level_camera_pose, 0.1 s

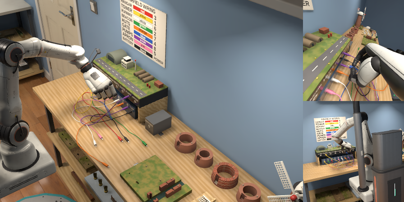R -209 1061 1506, 32 93 16, 59 -7 -80, 0, tips 24 51 154, 27 77 156, 9 64 89, -14 61 80, -31 59 72. Base. Camera 1181, 0 59 81, 100 0 0
R448765627532593516559493420000t500500500i500500500m500500500r500500500l500500500 B500500500

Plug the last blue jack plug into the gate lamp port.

R451765629529595513558493419000t501505498i501495497m500499500l501500501
